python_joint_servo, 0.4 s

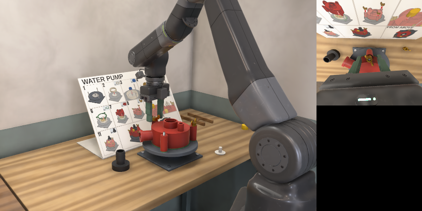R joints 26 44 75 0 62 169, 532 -299 128, 0 0 -100, -26 -97 0, 47. Torso joints 441. Base. Camera 37 652 484, 43 -86 -28, -89 -46 1
arm.servo_j([0.447, 0.760, 1.306, -0.001, 1.075, 2.954])
arm.gripper.move(0.047)
torso.move(0.441)
base.move(0.000, 0.000, 0.000)

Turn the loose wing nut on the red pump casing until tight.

arm.servo_j([0.447, 0.762, 1.304, -0.001, 1.077, 2.454])
